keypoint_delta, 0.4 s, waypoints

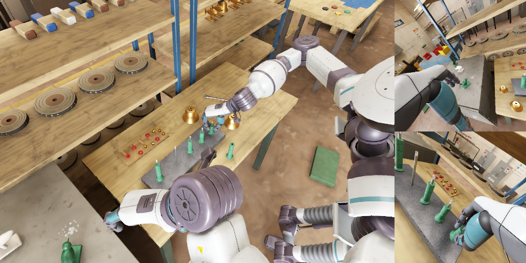R 97 916 788, -5 100 2, -93 -5 36, 13, tips 20 39 153, 34 71 154, 8 73 154. L -90 555 187, 0 100 1, 99 0 -10, 119, tips 21 14 152, 30 -130 154, 6 -130 154. Base. Camera 992, 2 77 64, 100 -3 0

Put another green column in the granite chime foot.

R501468499510501496488500504t501493500i500510500m500509500 B500500500
